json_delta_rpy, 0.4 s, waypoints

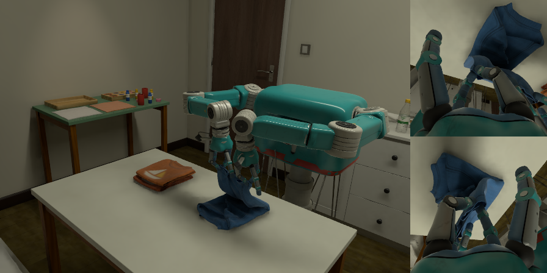R 460 -78 155, -10 4 -99, -92 38 11, 0, tips 0 -15 122, 76 0 122, 0 -1 124, -76 0 122. L 485 54 152, -11 5 -99, 92 -38 -12, 0, tips 0 1 122, 76 0 122, 0 -13 122, -75 0 122. Base. Camera 1293 643 655, -67 -66 -33, -71 71 3

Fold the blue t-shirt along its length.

{"right": {"position": {"x": 25.3, "y": -1.9, "z": -26.5}, "rotation": {"roll": 0.8, "pitch": 1.6, "yaw": 0.0}, "thumb": {"thumb_x": 0.0, "thumb_y": 15.8, "thumb_z": -8.9}, "index": {"index_x": 0.4, "index_y": 0.0, "index_z": 0.0}, "middle": {"middle_x": 0.0, "middle_y": -26.6, "middle_z": -21.3}, "ring": {"ring_x": -0.4, "ring_y": 0.0, "ring_z": 0.0}}, "left": {"position": {"x": 25.8, "y": -1.1, "z": -27.6}, "rotation": {"roll": 0.7, "pitch": 1.6, "yaw": 0.1}, "thumb": {"thumb_x": 0.0, "thumb_y": -17.2, "thumb_z": -12.5}, "index": {"index_x": 0.3, "index_y": 0.0, "index_z": 0.0}, "middle": {"middle_x": 0.0, "middle_y": 24.2, "middle_z": -16.2}, "ring": {"ring_x": -0.3, "ring_y": 0.0, "ring_z": -0.1}}}
